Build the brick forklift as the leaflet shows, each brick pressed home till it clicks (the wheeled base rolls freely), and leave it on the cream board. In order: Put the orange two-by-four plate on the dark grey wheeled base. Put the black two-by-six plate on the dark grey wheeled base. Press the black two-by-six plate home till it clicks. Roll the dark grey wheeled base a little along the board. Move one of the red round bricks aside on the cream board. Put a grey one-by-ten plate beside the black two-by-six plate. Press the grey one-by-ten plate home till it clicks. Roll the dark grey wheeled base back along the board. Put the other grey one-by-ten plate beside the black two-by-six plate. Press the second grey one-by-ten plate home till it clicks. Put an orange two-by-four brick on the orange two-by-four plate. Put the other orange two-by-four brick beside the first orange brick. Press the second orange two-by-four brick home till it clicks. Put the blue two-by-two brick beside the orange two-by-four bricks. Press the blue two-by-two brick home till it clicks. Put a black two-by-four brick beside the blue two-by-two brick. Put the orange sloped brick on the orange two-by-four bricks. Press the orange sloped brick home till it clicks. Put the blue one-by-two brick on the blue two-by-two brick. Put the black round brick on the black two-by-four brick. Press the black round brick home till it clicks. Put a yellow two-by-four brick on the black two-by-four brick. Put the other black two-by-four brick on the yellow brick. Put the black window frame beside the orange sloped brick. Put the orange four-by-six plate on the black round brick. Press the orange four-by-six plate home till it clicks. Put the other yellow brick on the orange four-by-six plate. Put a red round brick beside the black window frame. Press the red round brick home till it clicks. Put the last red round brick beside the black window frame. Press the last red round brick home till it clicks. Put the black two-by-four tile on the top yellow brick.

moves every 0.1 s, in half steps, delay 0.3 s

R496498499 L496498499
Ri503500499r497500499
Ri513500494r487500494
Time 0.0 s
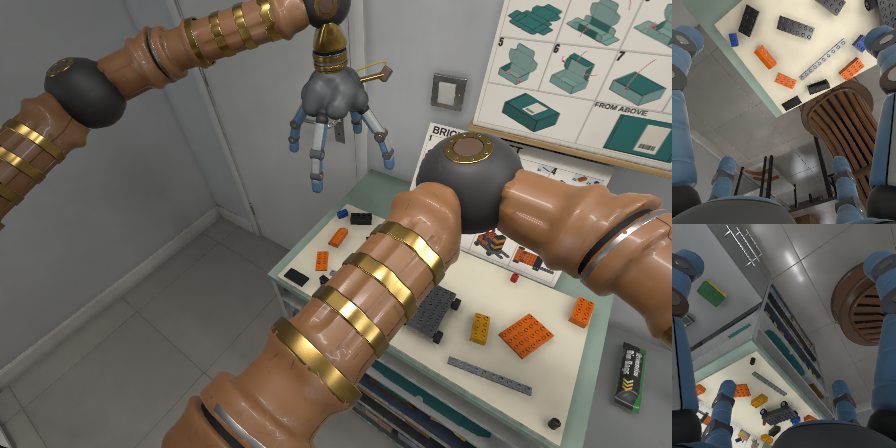C546 R582629229500600500408500540195t500390679i609500679m500609679r391500679e530562318 L493605402500600500592500460196t500610679i610500679m500390679r390500679e392555383

Ri523500489r477500489
Ri526500486r474500486
Ri521500486r479500486
Ri514500489r486500489
Ri509500493r491500493
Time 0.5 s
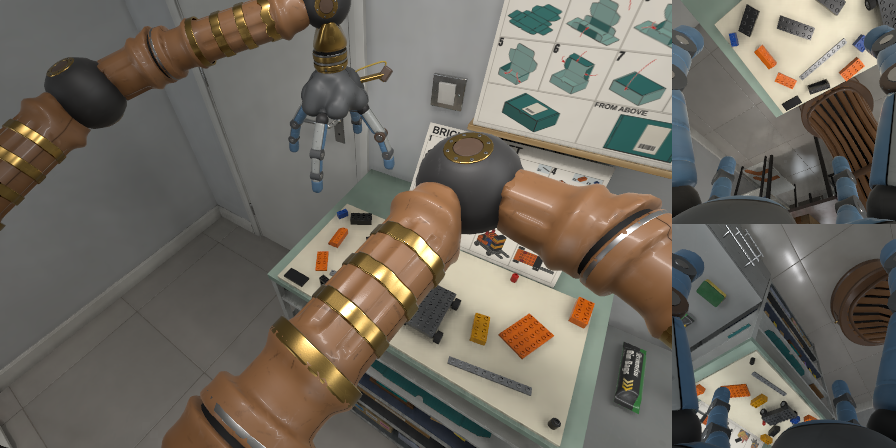C546 R582629229500600500408500540195t500390679i631500669m500609679r369500669e530562318 L493605402500600500592500460196t500610679i610500679m500390679r390500679e392555383

hold
hold
B500500503
B499500512
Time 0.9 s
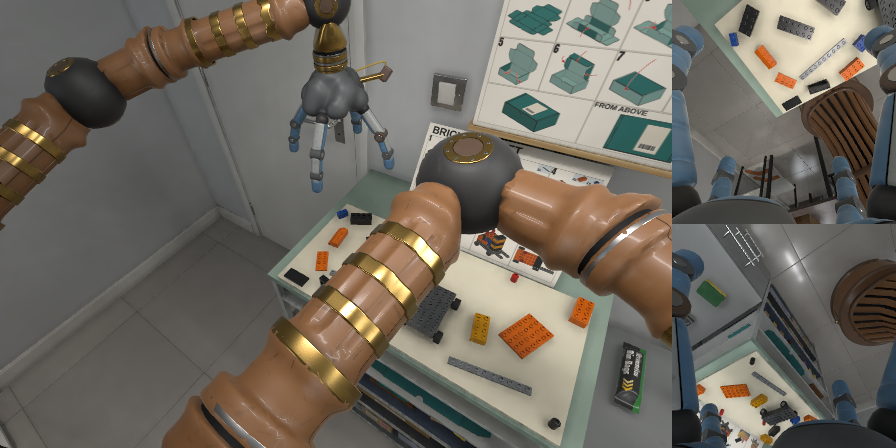C546 R582629229500600500408500540195t500390679i646500658m500609679r354500658e530562318 L493605402500600500592500460196t500610679i610500679m500390679r390500679e392555383

B497501525
B496501537
B496502546
L494498498 B495502555
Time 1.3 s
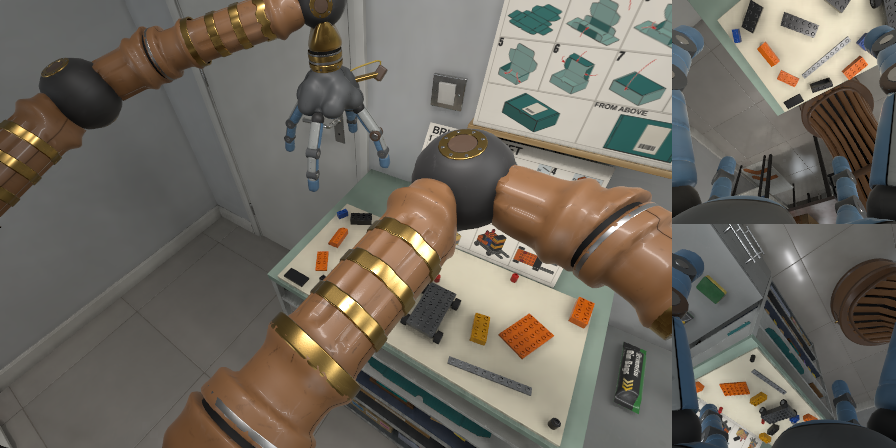C546 R583630236500600500407500536195t500390679i645500659m500609679r355500659e526562323 L487606405499600500593501464196t500610679i610500679m500390679r390500679e386555382

B494502563
R499498498 B493502570
B493502574
B493502575
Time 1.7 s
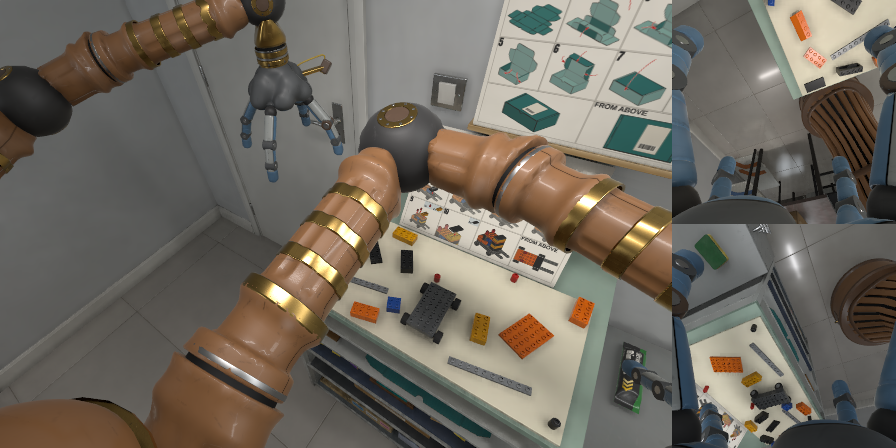C546 R579629267500600500402500520195t500390679i645500659m500609679r355500659e509562343 L457606417500600500598500480196t500610679i610500679m500390679r390500679e361555377

B493502575
B493502572
B493502568
B494502562
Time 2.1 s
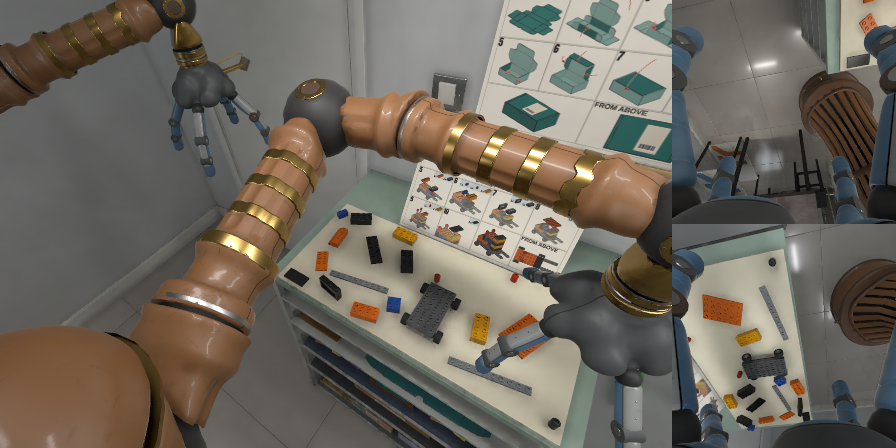C546 R564629311500600500400500494195t500390679i645500659m500609679r355500659e481562364 L408606425500600500600500505196t500610679i610500679m500390679r390500679e329555364

B495502554
B496501544
B497501533
B498501521
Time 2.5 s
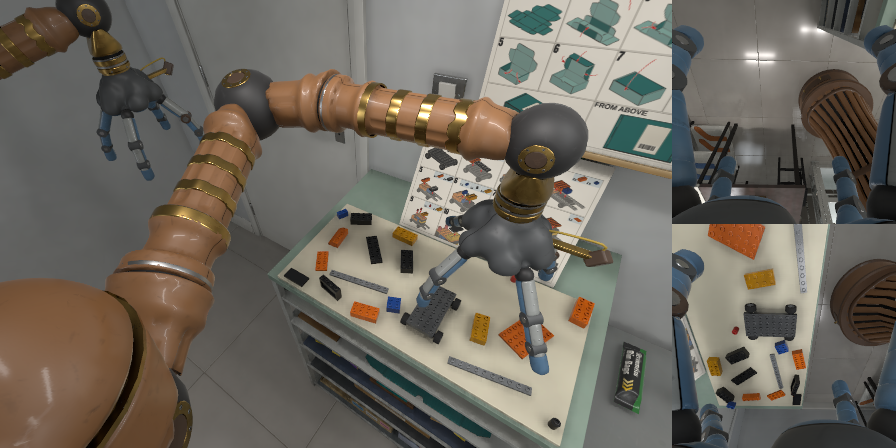C546 R549629336500600500402500478195t500390679i645500659m500609679r355500659e455562377 L376605423500600500598500522196t500610679i610500679m500390679r390500679e306555348

B499500509
hold
hold
hold
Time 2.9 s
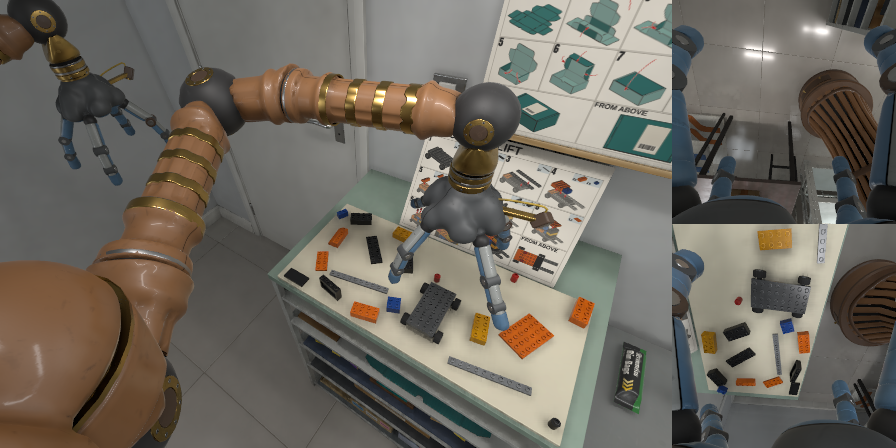C546 R542629346500600499404500471195t500390679i645500659m500609679r355500659e445563380 L363606421500600500596500528196t500610679i610500679m500390679r390500679e298555341

hold
hold
hold
hold
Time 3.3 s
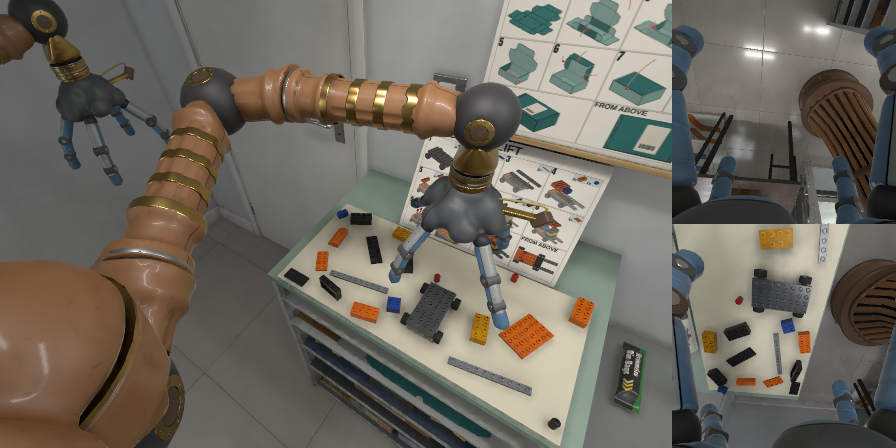C546 R542629346500600500404500471195t500390679i645500659m500609679r355500659e445562380 L364606421500600500596500528196t500610679i610500679m500390679r390500679e298555341

R496498499500502500500
R491498502
R486498506500506500500
R480498511500510500500t500503500m500498500
R473500515500512500500t500509500m500492500
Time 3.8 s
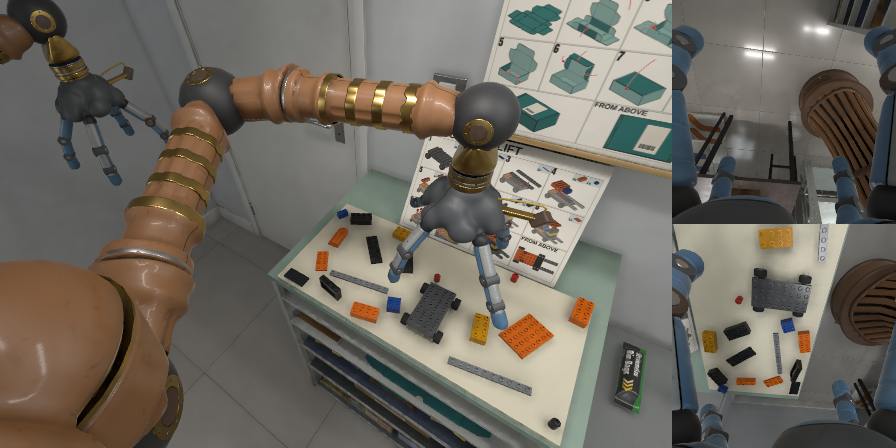C546 R541629346500600500404500472195t500390679i645500659m500609679r355500659e444562380 L364606421500600500596500528196t500610679i610500679m500390679r390500679e298555341

R468502518500514500500t500512500m500488500
R460504522500518500500t500510500m500489500
R455506526500520500500t500507500m500489500
R449508533502524501500t500505500m500489500
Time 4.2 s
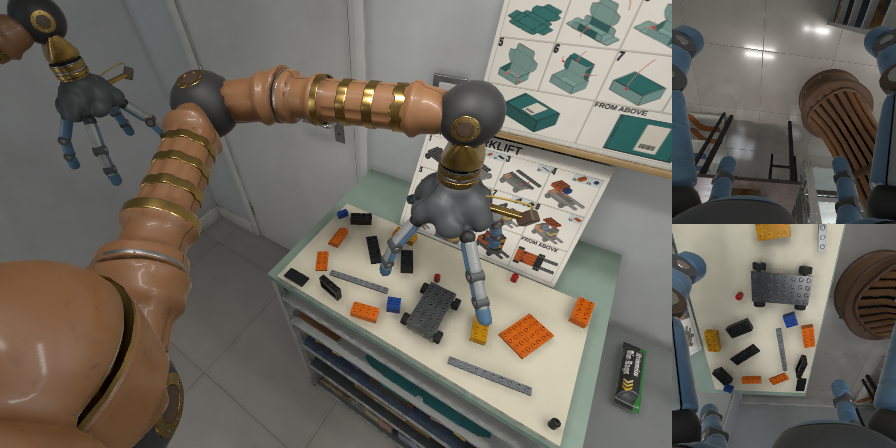C546 R537630349500600500402500480187t500397679i645500659m500604679r355500659e437564381 L364606421500600500596500528196t500610679i610500679m500390679r390500679e298555341

R446510536502526501500t500505500m500489500
R444514536500526500500t500506500m500489500
R441516537500526500500t500507500m500489500
R441518537500526500500t500508500m500489500
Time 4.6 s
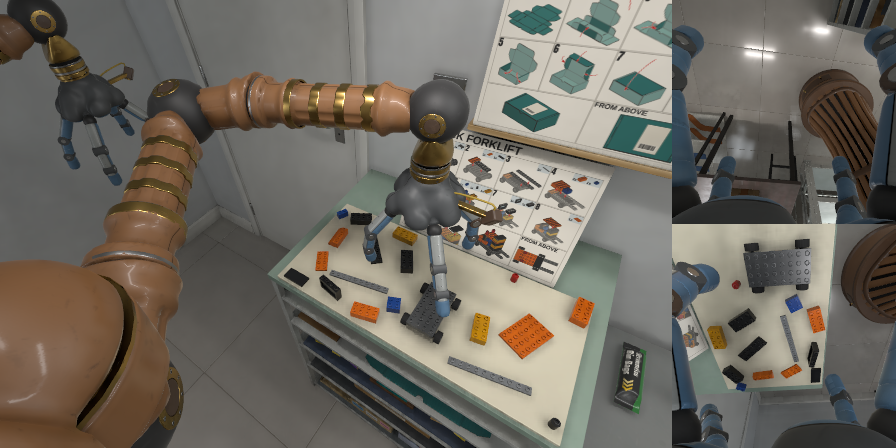C546 R525632358500600500400500500160t500408679i645500659m500587679r355500659e424567380 L364606421500600500596500528196t500610679i610500679m500390679r390500679e298555341

R443518538502526501500t500508500m500489500
R444520536501526502500t500508500m500489500
R444522536499526502500t500508500m500488500
R444524536500526500500t500508500m500488500e445536482
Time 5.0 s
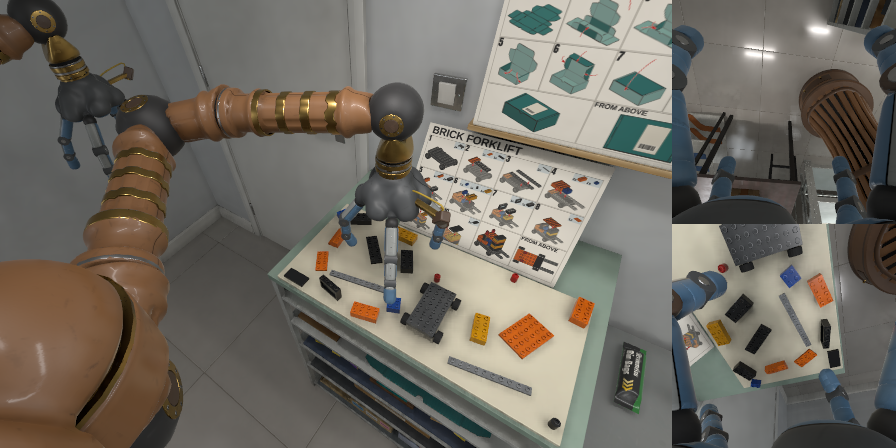C546 R514636366501600500402501518140t500416679i645500659m500576679r355500659e409572378 L364606421500600500596500528196t500610679i610500679m500390679r390500679e298555341

R444526536502526501500t500508500m500488500e447530480
R444528534502524501500t500509500m500487500e448524479
R446530534502524501500t500511500m500487500e450528479
R449532533502524501500t500512499m500487496e454528480
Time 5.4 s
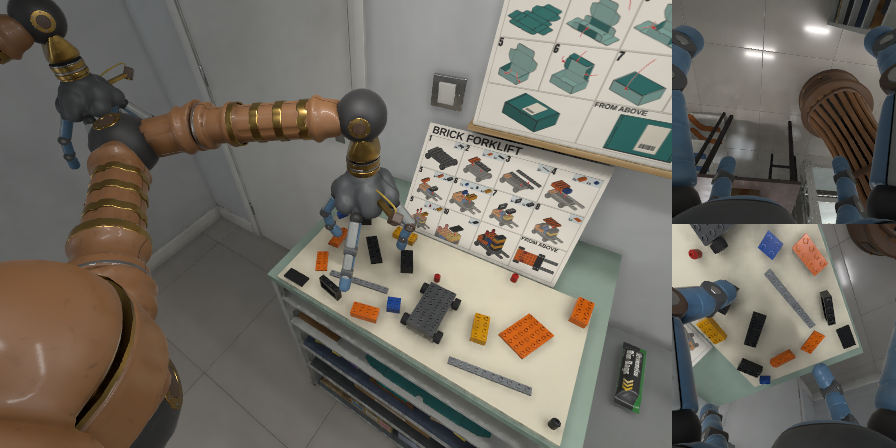C546 R502641374500600499408501538116t500426679i645500659m500562679r355500659e397578374 L364606421500600500596500528196t500610679i610500679m500390679r390500679e298555341

R449534531500524500500t500512500m500487491
R450538529500522500500t500512500m500489489
R452540530502520501500t500512500m500489488
R457546527502520501500t500512495m500489492
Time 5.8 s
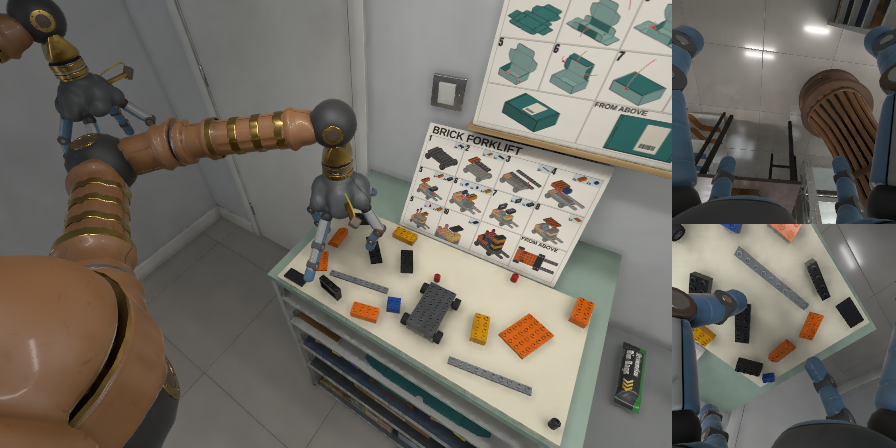C546 R489650383500600500418501558082t500442679i645500659m500543675r355500659e386584369 L364606421500600500596500528196t500610679i610500679m500390679r390500679e298555341

R462548524500518500500t500512489m500489495
R469548520502514501500t500510488m500491498
R475546515502510501500t500512489
R483542508500508500500t500511494m500498500
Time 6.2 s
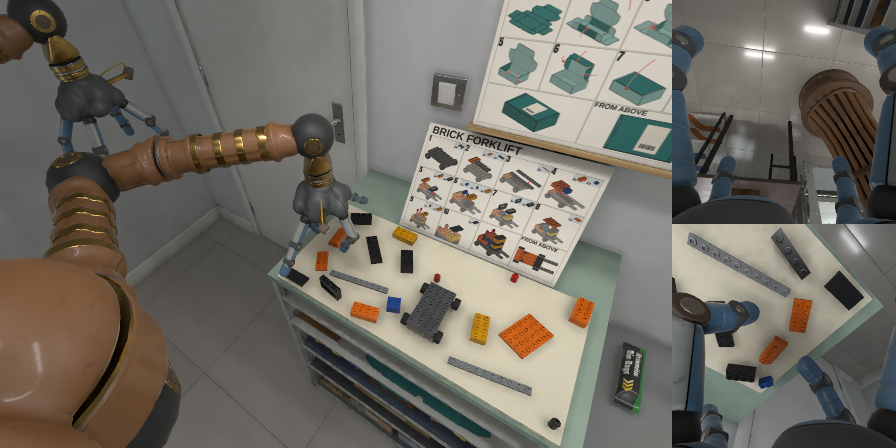C546 R480660390500600499428501570052t500458674i645500659m500530663r355500659e379589364 L364605421500600500596500528196t500610679i610500679m500390679r390500679e298555341

R488534505502506501500t500508497
R491528502t500505499
R496520499t500504500
R499514498t500495501i500500499m500494497r500500499
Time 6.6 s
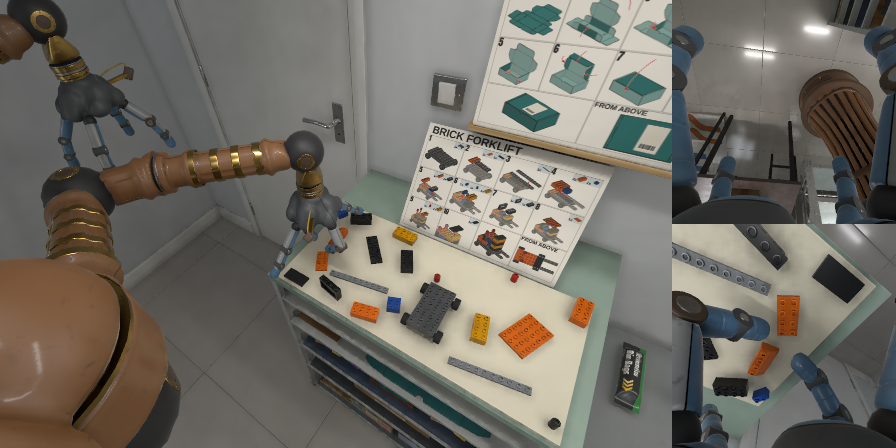C546 R476670393500600500433500574034t500471663i645500659m500525663r355500659e376594362 L364606421500600500596500528196t500610679i610500679m500390679r390500679e298555341

R499508498t500501500i501500499m500499500r499500499
R499504498t500502500i503500498m500501501r497500498
Ri505500496r495500496
Ri502500498r498500498
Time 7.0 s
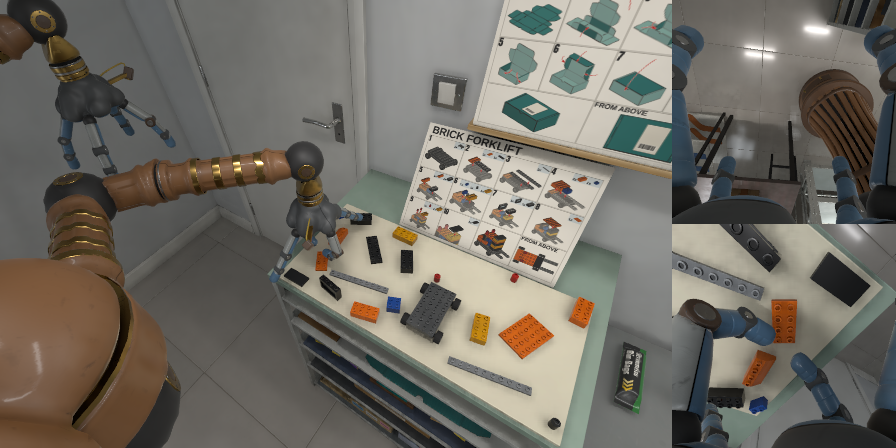C546 R475674393500600500433500575031t500471664i643500661m500522661r357500661e376595362 L364606421500600500596500528196t500610679i610500679m500390679r390500679e298555341

hold
Ri500500499
Rr498500498
Ri504500496
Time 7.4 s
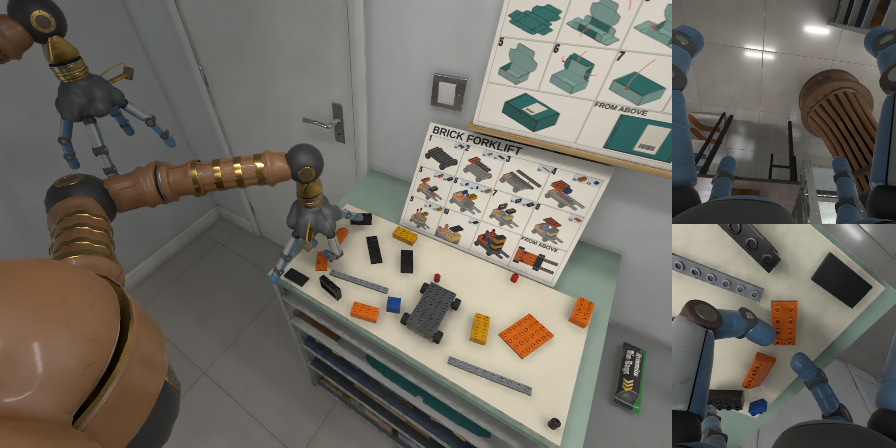C546 R475675393500600500433500575029t500475663i644500659m500524663r356500659e376596362 L364606421500600500596500528196t500610679i610500679m500390679r390500679e298555341

hold
R499496498i505500496
R497494495i505500496
Ri503500497
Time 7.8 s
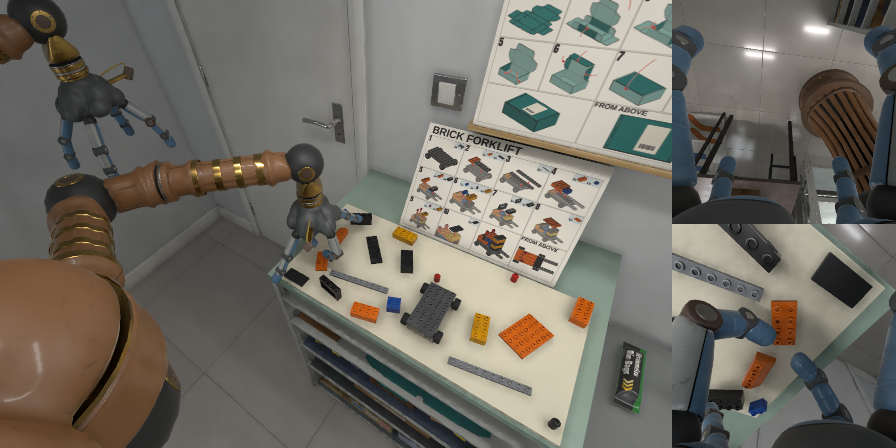C546 R475675393500600500433500575029t500475663i643500661m500524663r357500660e376596362 L364606421500600500596500528196t500610679i610500679m500390679r390500679e298555341

hold
hold
Ri503500497
hold
